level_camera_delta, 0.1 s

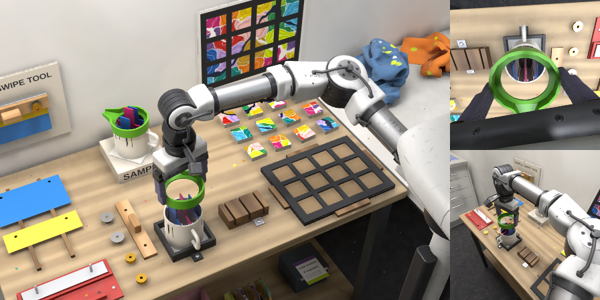R -89 1067 1013, 0 100 0, -79 0 -62, 97. Camera 2061, 0 68 73, 100 -1 0

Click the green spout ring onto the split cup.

R500505500500500500490
